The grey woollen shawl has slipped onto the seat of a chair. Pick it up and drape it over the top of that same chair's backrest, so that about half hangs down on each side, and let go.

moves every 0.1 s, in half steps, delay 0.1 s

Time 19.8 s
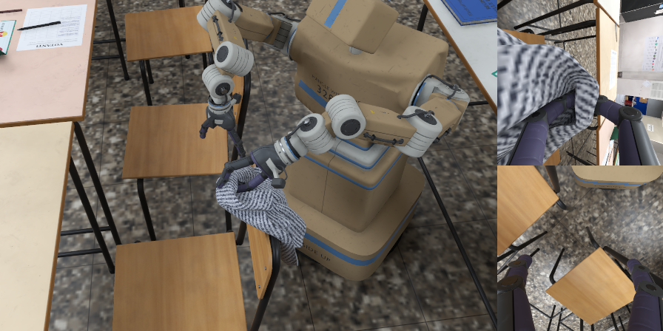C548 R476774510500600500579500439126t500426646i500574647e476701564 L481733438417551480448414496001t500513645i500495643e590714465

L470564498497496493500
L481554499499498494500
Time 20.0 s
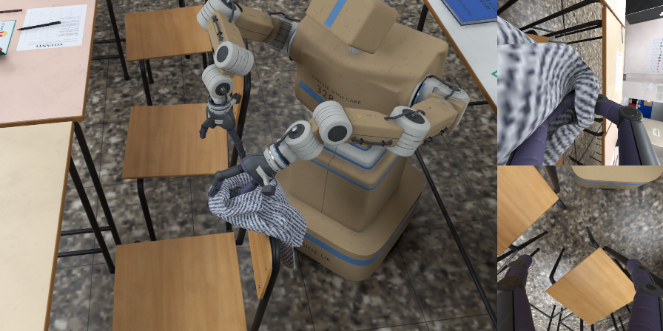C548 R476774510500600500579500439126t500426646i500574647e476701564 L476741437419554478446416496001t500513645i500495643e585717468

L490542500499498494500
L493530503
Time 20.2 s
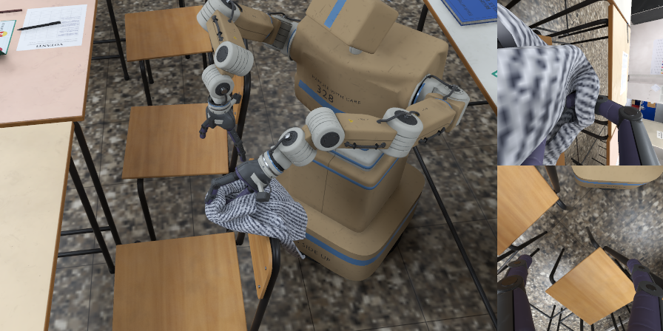C548 R476774510500600500579500439126t500426646i500574647e476701564 L475746437420555478444417495001t500513645i500495643e582719469

L499514502
L502506501
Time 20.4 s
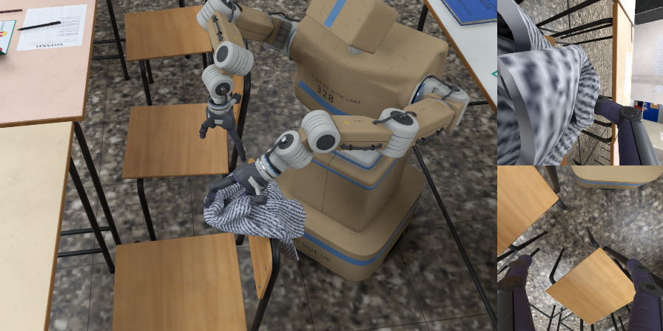C548 R476774510500600500579500439126t500426646i500574647e476701564 L474749437421556477443418496001t500513645i500495643e581720470

hold
hold
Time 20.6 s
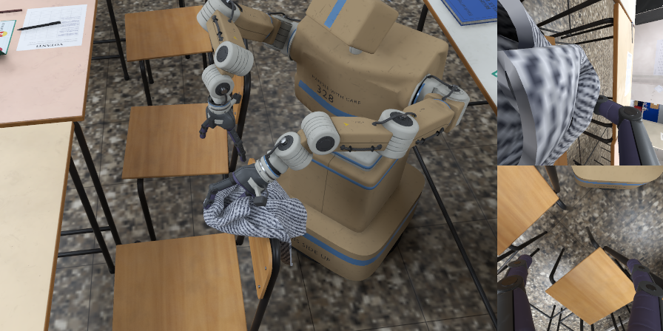C548 R476774510500600500579500439126t500426646i500574647e476701564 L474749437421556477443418495001t500513645i500495643e581721470

hold
hold
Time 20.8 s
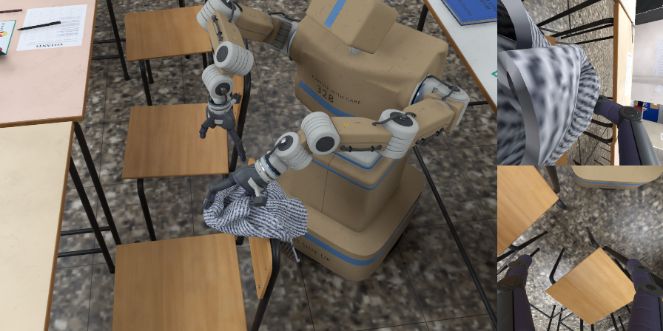C548 R476774510500600500579500439126t500426646i500574647e476701564 L474749437421556477443418495001t500513645i500495643e580721470

L505498503
L506498502
